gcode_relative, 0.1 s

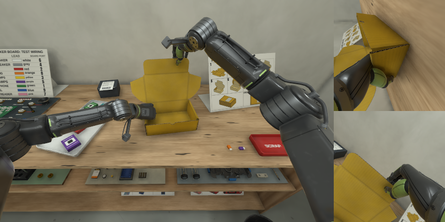R 712 -43 283, 44 7 -90, 85 28 44, 0, tips 16 35 124, 22 51 125, 4 49 124, -13 47 121, -28 50 109. L 622 108 29, 73 22 -65, -16 98 15, 6, tips 14 -36 123, 21 -58 124, 5 -56 125, -13 -54 122, -28 -56 109. Base. Head 0 39. Camera 109 1 477, 78 0 -63, 0 -100 0

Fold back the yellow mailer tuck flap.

T1 G91 G1 X-7.6 Y-2.2 Z-3.3 A0.5 B-2.8 C-0.4 S0.0
T2 G91 G1 X0.0 Y0.0 Z0.0 A0.0 B0.0 C0.0 S0.0
